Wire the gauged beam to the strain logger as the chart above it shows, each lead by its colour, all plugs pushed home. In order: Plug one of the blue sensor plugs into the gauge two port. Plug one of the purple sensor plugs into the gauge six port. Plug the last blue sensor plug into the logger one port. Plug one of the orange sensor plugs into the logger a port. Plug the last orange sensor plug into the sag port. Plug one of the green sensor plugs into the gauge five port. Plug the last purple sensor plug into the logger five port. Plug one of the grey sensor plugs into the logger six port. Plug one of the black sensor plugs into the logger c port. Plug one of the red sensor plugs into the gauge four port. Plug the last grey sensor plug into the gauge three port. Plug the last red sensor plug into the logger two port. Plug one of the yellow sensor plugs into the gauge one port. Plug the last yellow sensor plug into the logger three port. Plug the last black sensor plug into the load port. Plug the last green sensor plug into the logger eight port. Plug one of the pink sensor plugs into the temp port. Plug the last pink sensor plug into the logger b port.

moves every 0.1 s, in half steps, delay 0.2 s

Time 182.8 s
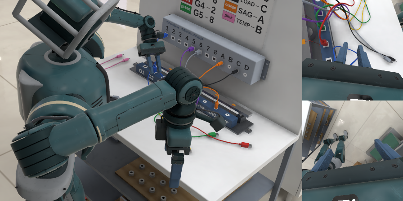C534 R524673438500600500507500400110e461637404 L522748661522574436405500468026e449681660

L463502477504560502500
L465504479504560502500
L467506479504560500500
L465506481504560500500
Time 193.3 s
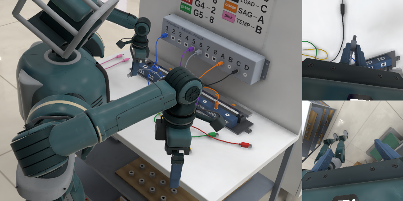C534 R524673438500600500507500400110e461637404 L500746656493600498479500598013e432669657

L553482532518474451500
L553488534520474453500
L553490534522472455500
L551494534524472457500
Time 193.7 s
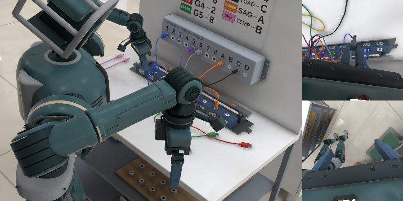C534 R524673438500600500507500400110e461637404 L511741663527595512459500591013e424666654

L547498534527474459500
L545504534527476463500
L545510536527476465500
L545522538523478471500
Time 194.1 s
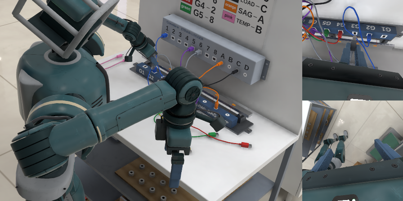C534 R524673438500600500507500400110e461637404 L522740670550579536441500581013e425668654

L541532538519484477500
L529540529512492488500
L517540517
L506526506
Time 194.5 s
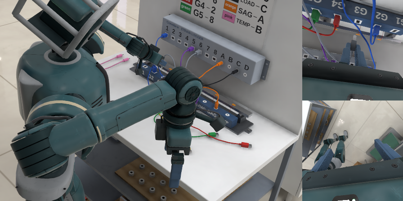C534 R524673438500600500507500400110e461637404 L531745678558560556430501572013e434675658

hold
hold
hold
L498514502500496502500
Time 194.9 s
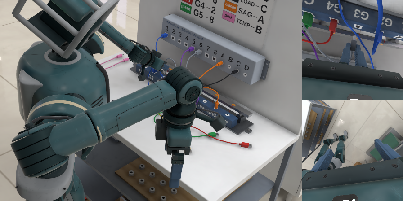C534 R524673438500600500507500400110e461637404 L534750680558557557430500571013e438678659

L496528502498494506500
L496528502
L498520500
L500514500
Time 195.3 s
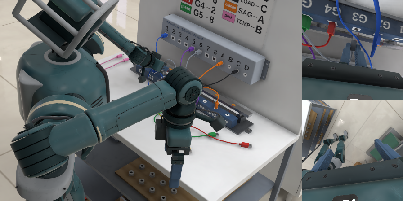C534 R524673438500600500507500400110e461637404 L533753681556559559428499569013e440678659

L500510500
L500510500
L500510498
hold
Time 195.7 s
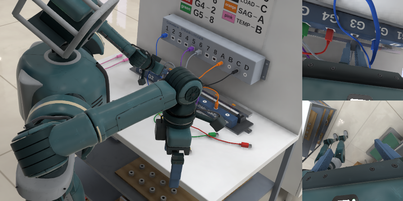C534 R524673438500600500507500400110e461637404 L533756681555559559428499569013e442679659

hold
hold
L498510500
L498514500
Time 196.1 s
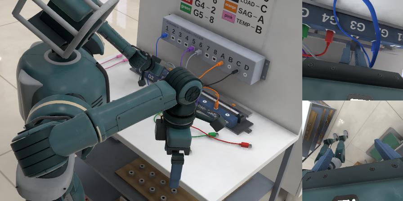C534 R524673438500600500507500400110e461637404 L533757681556559559428499569013e443680660

L498518500
L498518500
L498520500
L498524500
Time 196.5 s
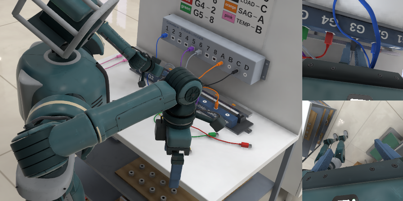C534 R524673438500600500507500400110e461637404 L533758681556558559428499569013e443680660

L498524500
hold
hold
L498508500496500504512
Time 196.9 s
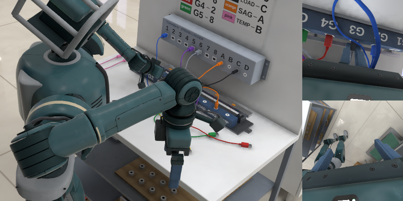C534 R524673438500600500507500400110e461637404 L533760681556558559428499569013e444681660

L498502500
hold
hold
hold
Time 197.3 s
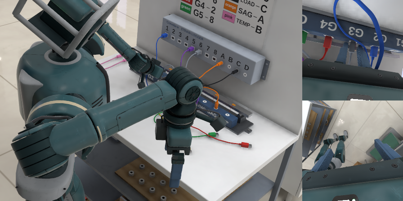C534 R525673439500600500507500400110e461637404 L533760681555559559428499569025e444680660

hold
hold
hold
L490486488
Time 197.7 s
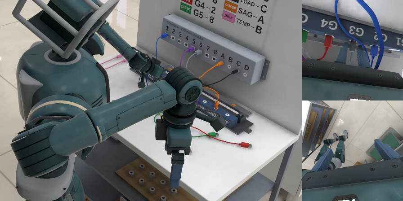C534 R524673438500600500507500400110e461637404 L533760681555560558428499569025e444680660

L477472475
L463452463
L460440455500504500500e438476488
L480446443498518504500
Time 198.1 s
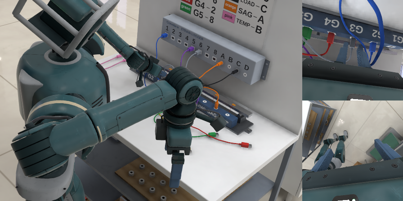C534 R524673438500600500507500400110e461637404 L530756677555560558428499569025e441679659

L509462432492532508500
L543478420492534510500
L567488411494530510500
L579496407494526508500
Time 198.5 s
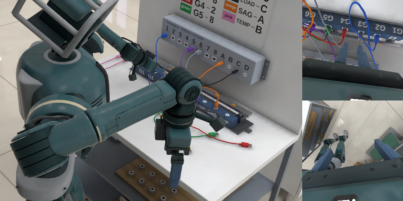C534 R524673438500600500507500400110e461637404 L528746664561564547439499579025e430674657

L581498409496522506500
L581498411496520506500
L581500413496520506500
L581500413496518506500
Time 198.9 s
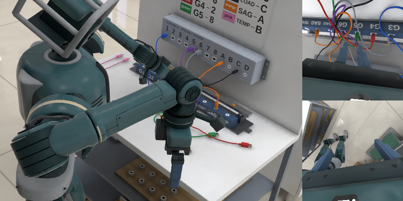C534 R524673438500600500507500400110e461637404 L544745645564569534455499589025e444679660

L581502413498518506500
L581502413498518506500
L583502413498518506500
L583504413496518506500
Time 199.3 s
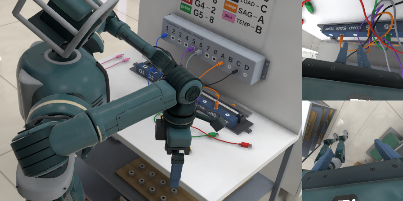C534 R524673438500600500507500400110e461637404 L561745626565573523468499595025e464687659

L583506415498520506500e595518458
L583506415498520506500e592510453
L581506415498520506525e588506447
L581508415498520506500
